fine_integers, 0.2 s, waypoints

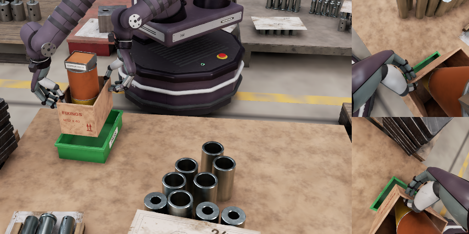R 199 -715 206, 40 43 -80, -64 -50 -59, 8, tips 15 30 139, 21 53 140, 4 54 140, -13 51 135, -27 52 121. L 212 -526 209, -29 -57 -77, -73 -39 56, 8, tips 15 -27 139, 21 -50 140, 4 -51 140, -13 -48 136, -28 -48 121. Camera 1351 -1186 969, -62 54 -57, 65 76 1
19917,-71502,20629,-22858,10720,-2547,849,1527,3022,13866,2095,5294,14012,428,5449,13989,-1252,5087,13542,-2727,5167,12090,21166,-52570,20924,21660,-11347,153,839,1532,-2719,13871,2076,-5004,14037,412,-5113,13973,-1257,-4777,13608,-2755,-4831,12089

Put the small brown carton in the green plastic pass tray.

19849,-71523,19871,-22585,10699,-2737,0,1504,5060,13242,1927,3891,13398,459,4352,13484,-1203,4776,13452,-2728,5162,12092,21104,-52772,20247,21412,-11273,-5,0,1627,-4978,13174,1924,-3487,13324,498,-4169,13551,-1172,-4316,13403,-2755,-4826,12091
